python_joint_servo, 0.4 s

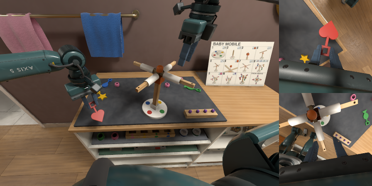R joints 147 56 -123 105 -59 95 12, 403 -285 1160, 6 4 -100, 50 -87 -1, 42. L joints 102 25 -100 95 -82 84 -90, 470 76 981, 3 1 -100, -37 93 0, 24. Torso joints 383. Base. Head -17 41. Camera 110 -25 1319, 72 -23 -66, -30 -95 0
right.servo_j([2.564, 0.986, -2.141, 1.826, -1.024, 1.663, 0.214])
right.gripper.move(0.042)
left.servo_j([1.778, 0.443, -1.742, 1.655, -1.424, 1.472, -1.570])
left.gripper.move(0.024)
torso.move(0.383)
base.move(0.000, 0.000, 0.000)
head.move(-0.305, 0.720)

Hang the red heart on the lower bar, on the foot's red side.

left.servo_j([1.886, 0.407, -1.741, 1.948, -1.650, 1.390, -1.654])
left.gripper.move(0.000)
